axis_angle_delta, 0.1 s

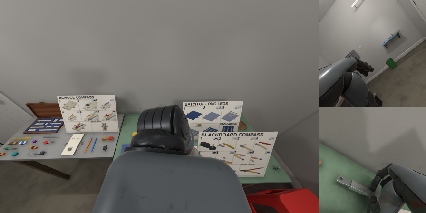R -36 -685 14, -21 0 -98, -30 -95 7, 0, tips 16 33 107, 25 55 109, 6 44 68, -13 41 60. L 498 383 239, 39 15 -91, -89 -19 -42, 96, tips 17 13 122, 29 -106 123, 6 -107 125, -18 -107 121. Base. Head -85 45. Camera 57 -81 762, 6 -70 -71, -100 -9 0

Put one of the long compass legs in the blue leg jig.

right position: 0.0 0.0 0.9; rotation: 0.05 -0.84 -0.53 0.1; gripper: 0.0; thumb: 0.2 0.9 -0.4; index: -0.1 -1.0 -0.6; middle: 0.0 0.0 -0.2; ring: 0.0 0.1 -0.2
left position: 0.0 0.0 0.0; thumb: 0.0 0.0 0.0; index: 0.0 0.0 0.0; middle: 0.0 0.0 0.0
